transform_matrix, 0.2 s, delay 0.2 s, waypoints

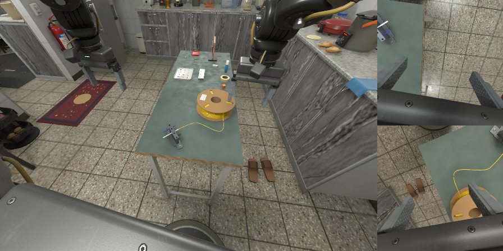R 521 -72 242, -2 0 -100, 2 100 0, 95. L 482 410 246, 0 0 -100, 0 100 0, 110. Camera 126 20 525, 64 17 -75, 25 -97 0
right matrix: -1.000 0.021 -0.017 0.521 0.021 1.000 0.005 -0.072 0.017 0.004 -1.000 0.242; gripper: 0.095
left matrix: -1.000 0.000 0.000 0.482 0.000 1.000 0.000 0.410 0.000 0.000 -1.000 0.246; gripper: 0.110

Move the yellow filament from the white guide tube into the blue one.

right matrix: -0.970 0.206 -0.132 0.521 0.198 0.978 0.069 -0.030 0.143 0.041 -0.989 0.222; gripper: 0.067
